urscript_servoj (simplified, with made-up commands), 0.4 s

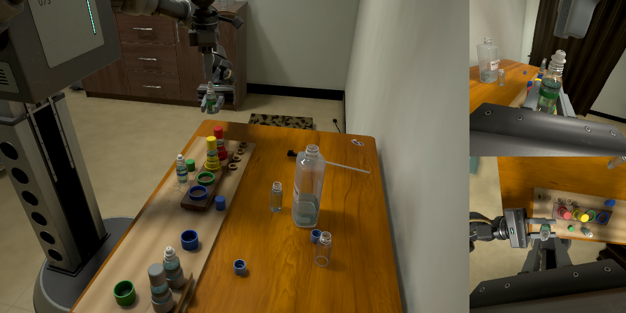R joints 120 -20 -109 83 -63 32 -8, 438 127 258, 0 -1 -100, 39 -92 0, 27. L joints 53 56 -97 111 12 27 -126, 442 115 159, 17 -98 0, -98 -17 0, 29. Torso joints 705. Base. Camera 794 -728 590, -26 79 -55, 95 31 -2
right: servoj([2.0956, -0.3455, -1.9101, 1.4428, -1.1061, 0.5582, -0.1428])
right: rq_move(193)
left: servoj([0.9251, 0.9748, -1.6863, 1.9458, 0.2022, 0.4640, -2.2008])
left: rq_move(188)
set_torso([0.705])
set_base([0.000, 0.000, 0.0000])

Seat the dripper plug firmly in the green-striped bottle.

right: servoj([2.0788, -0.3669, -1.9206, 1.4162, -1.1009, 0.5492, -0.1401])
left: servoj([0.9248, 0.9755, -1.6863, 1.9454, 0.2028, 0.4656, -2.2008])
left: rq_move(211)
set_base([0.000, 0.000, 0.0002])
